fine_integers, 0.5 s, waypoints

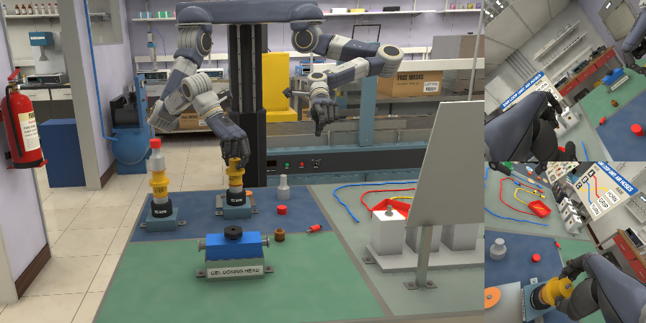R 536 -134 155, 0 0 -100, 72 69 0, 25, tips 14 26 124, 24 67 125, 6 66 125, -10 41 57, -22 41 51. L 491 126 212, 51 -10 -85, -84 17 -52, 34, tips 15 -13 109, 15 -81 110, 6 -43 74, -10 -40 66, -22 -39 59. Base. Camera 1572 -254 488, -94 13 -30, 14 99 -3
53646,-13415,15476,-12336,-28869,-22,2527,1428,2595,12393,2387,6672,12491,559,6572,12476,-975,4094,5695,-2168,4115,5150,49137,12617,21168,-17320,21124,-5905,3430,1520,-1278,10925,1514,-8076,11028,638,-4340,7427,-1001,-3988,6609,-2169,-3875,5920,0,0,0

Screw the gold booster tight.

53674,-13301,15421,-24354,-19885,14,970,1825,4976,11702,2174,5589,12198,559,5577,12083,-975,4294,5595,-2136,4133,5123,49119,12645,21179,-17324,21119,-5916,3458,1515,-1270,10929,1489,-8087,11028,639,-4342,7437,-1005,-3980,6610,-2146,-3878,5925,6,14,1
